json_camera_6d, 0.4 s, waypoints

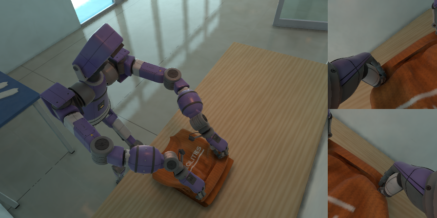R 157 379 1060, 19 70 69, 81 29 -51, 4, tips 15 37 124, 21 56 125, 4 56 125, -13 57 121. L 279 238 1171, 19 70 69, -80 -30 52, 0, tips 15 -45 122, 20 -54 124, 4 -54 124, -13 -52 122. Base. Camera 1134, -10 -66 -74
{"right": {"position": [0.157, 0.379, 1.060], "rotation": [0.563, -0.651, 0.510, 0.805, 0.294, -0.515], "gripper": 0.004, "thumb": [0.015, 0.037, 0.124], "index": [0.021, 0.056, 0.125], "middle": [0.004, 0.056, 0.125], "ring": [-0.013, 0.057, 0.121]}, "left": {"position": [0.279, 0.238, 1.171], "rotation": [-0.568, 0.651, -0.503, -0.801, -0.298, 0.520], "gripper": 0.000, "thumb": [0.015, -0.045, 0.122], "index": [0.020, -0.054, 0.124], "middle": [0.004, -0.054, 0.124], "ring": [-0.013, -0.052, 0.122]}, "base": [0.000, 0.000, 0.000]}

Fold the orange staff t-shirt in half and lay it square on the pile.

{"right": {"position": [0.166, 0.384, 1.056], "rotation": [0.563, -0.651, 0.509, 0.805, 0.294, -0.515], "gripper": 0.005, "thumb": [0.015, 0.038, 0.125], "index": [0.021, 0.057, 0.125], "middle": [0.005, 0.057, 0.126], "ring": [-0.013, 0.058, 0.121]}, "left": {"position": [0.290, 0.243, 1.166], "rotation": [-0.568, 0.651, -0.503, -0.801, -0.298, 0.519], "gripper": 0.000, "thumb": [0.016, -0.043, 0.123], "index": [0.020, -0.052, 0.124], "middle": [0.004, -0.054, 0.125], "ring": [-0.013, -0.051, 0.122]}, "base": [0.000, 0.000, 0.000]}
